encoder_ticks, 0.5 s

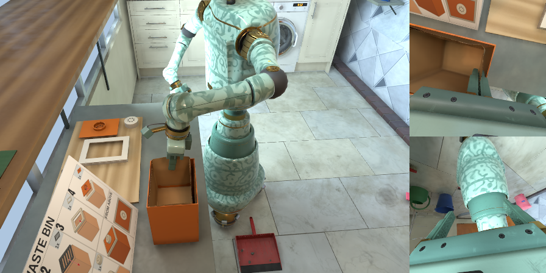R joints 10 60 -58 97 -105 63 -127, 189 -255 689, -33 55 -77, -87 -50 1, 110. L joints 113 73 -109 76 -112 94 -43, 499 549 1038, 17 -2 -99, -28 -96 -3, 2. Torso joints 345. Base. Camera 637 1173 1672, -28 -72 -64, -93 36 1
2165,2726,1392,3148,857,2769,605,110,3336,2882,808,2910,775,3117,1560,2,345,0,0,2048

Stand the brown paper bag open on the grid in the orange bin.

2164,2726,1392,3148,857,2769,605,110,3266,2879,815,2895,821,3043,1575,0,345,0,0,2048
